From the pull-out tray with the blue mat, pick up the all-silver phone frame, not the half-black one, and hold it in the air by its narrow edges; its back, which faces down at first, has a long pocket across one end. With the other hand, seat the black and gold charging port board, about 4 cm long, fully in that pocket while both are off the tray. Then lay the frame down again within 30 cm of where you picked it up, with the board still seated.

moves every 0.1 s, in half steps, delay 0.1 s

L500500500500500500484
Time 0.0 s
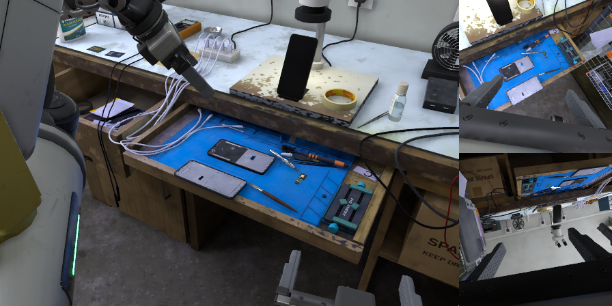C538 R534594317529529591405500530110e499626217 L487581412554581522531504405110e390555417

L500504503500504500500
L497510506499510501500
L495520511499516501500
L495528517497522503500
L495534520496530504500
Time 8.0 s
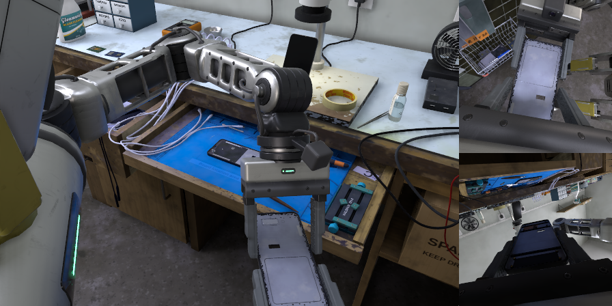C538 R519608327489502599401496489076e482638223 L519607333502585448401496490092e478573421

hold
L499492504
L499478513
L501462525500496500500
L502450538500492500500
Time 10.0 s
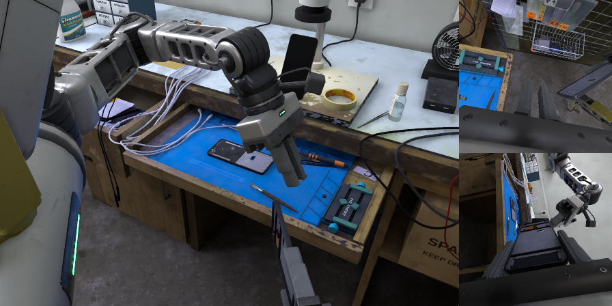C538 R519608327489503599504400503076e485635219 L527604366541587470447496415012e454570432

R500500500490502589500 L510528539501464501500
R500500500491504588500 L510528539501464501500
R500500500491504588500 L510528539501464501500
R499500501490502589500e507494493 L508528541500464500500e493500502
R500500500490502589500 L510528539501462499500
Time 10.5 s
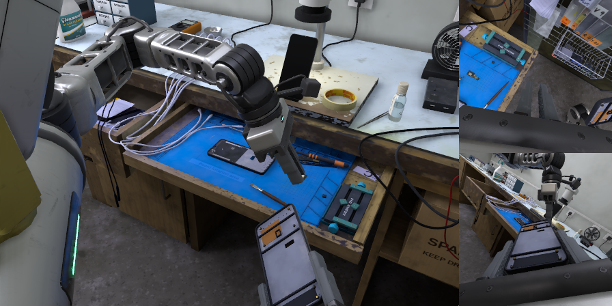C538 R519608327490502599578438509076e487632216 L530611377548587487479497402012e451572433

R500500500491502579500 L508528538503462500500
R500500500495500561500 L507528539501464501500
R500500500497500538500 L508528541500464500500
R500498500498500517500 L507528539500464500500
L507530539501464501500
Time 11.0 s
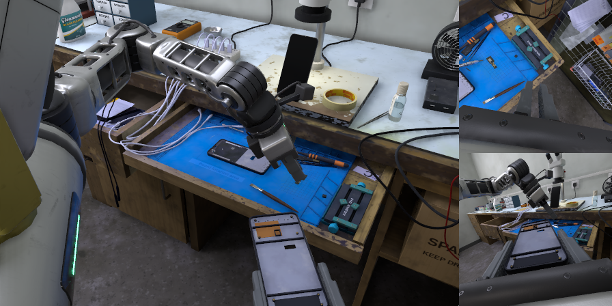C538 R519608327489502599599498511076e489630214 L533619388549587505515498401012e451573433

R500500500 L507528539503464500500
L505528538503464500500
L507528539501464501500
L507528539500464500500
L505528538500464500500
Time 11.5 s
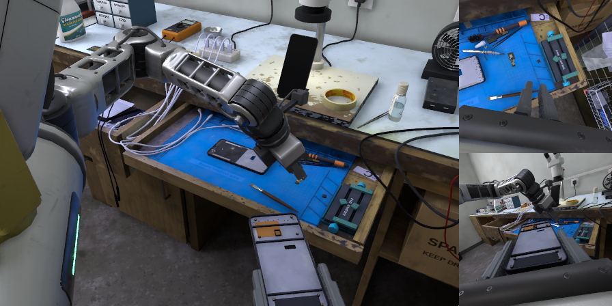C538 R520608327489503599599500511076e490630214 L535627399544587523548499412012e454576432

L504528540501464501500
L505528538503464500500e520504494
L504526534501466499500
L504522531500470500500
L502520527501476501500
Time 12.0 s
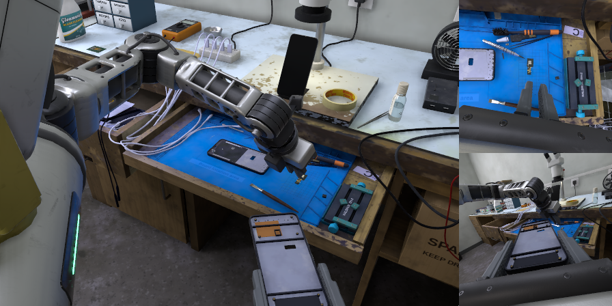C538 R520608327489503599599500511076e490630214 L536635410534587537575499434012e459578430

L502514518500482500500
L502508510500490500500
hold
hold
L500500500500500500500
